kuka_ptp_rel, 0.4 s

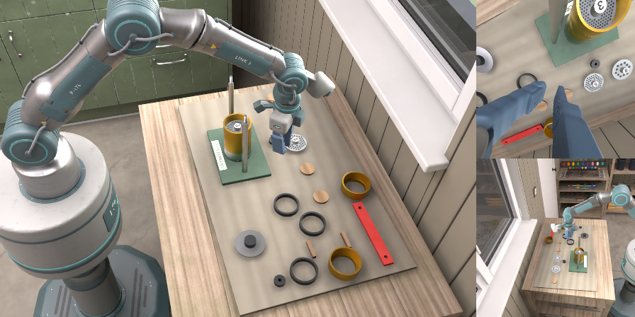R joints -5 39 85 2 55 33, 656 61 172, 2 3 -100, 49 87 4, 19. Torso joints 200. Base. Camera 492 -837 1182, 3 64 -77, 100 -4 0

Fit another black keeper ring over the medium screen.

PTP_REL {A1 5.76, A2 6.53, A3 -0.48, A4 0.27, A5 -5.57, A6 -8.10}
